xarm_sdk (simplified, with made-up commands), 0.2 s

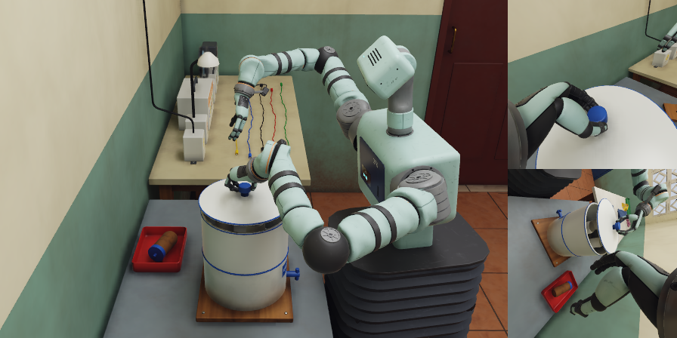R 432 -352 387, 43 -14 -89, 6 99 -13, 69, tips 13 -1 104, 18 80 105, 4 80 105. L 442 -30 366, -18 -48 -86, -93 36 0, 27, tips 13 -18 104, 18 -57 106, 3 -58 105. Base. Camera 615 1195 1081, -14 -87 -47, -99 16 0
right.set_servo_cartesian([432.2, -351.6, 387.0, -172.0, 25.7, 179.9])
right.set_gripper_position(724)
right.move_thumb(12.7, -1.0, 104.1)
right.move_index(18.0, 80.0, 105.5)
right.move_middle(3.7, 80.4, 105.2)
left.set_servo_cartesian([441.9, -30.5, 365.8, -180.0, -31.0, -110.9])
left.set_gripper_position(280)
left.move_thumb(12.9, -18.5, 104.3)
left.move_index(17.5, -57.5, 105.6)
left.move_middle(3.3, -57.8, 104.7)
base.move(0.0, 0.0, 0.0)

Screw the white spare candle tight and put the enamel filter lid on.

right.set_servo_cartesian([433.5, -357.6, 386.8, -171.6, 26.6, 180.0])
right.set_gripper_position(723)
right.move_thumb(12.3, -1.3, 104.2)
right.move_index(18.0, 80.2, 105.6)
right.move_middle(3.7, 80.5, 105.4)
left.set_servo_cartesian([438.5, -47.5, 354.9, -179.9, -31.2, -111.0])
left.set_gripper_position(120)
left.move_thumb(14.8, -34.5, 100.3)
left.move_index(17.1, -46.6, 102.3)
left.move_middle(3.5, -52.3, 103.1)
